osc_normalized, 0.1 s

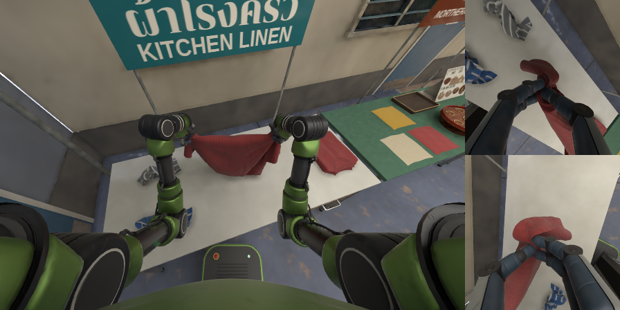R 562 -197 1252, 33 -4 -94, -81 -53 -26, 0, tips 0 -18 142, 12 -6 142, -12 -7 143. L 564 193 1252, 33 4 -94, 81 -53 25, 0, tips 0 6 144, 12 -5 148, -12 -12 144. Base. Head 0 55. Camera 107 0 1772, 57 0 -82, 0 -100 0

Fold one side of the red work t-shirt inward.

[0.004, 0.005, -0.001, 0.000, 0.000, 0.000, 1.00, 0.000, 0.000, 0.000, 0.000, 0.000, 0.000, 0.000, 0.000, 0.000, 0.004, 0.005, -0.002, 0.000, 0.000, 0.000, 1.00, 0.000, 0.000, 0.000, 0.000, 0.000, 0.000, 0.000, 0.000, 0.000, -0.019, -0.019, 0.003, 0.000, 0.000]
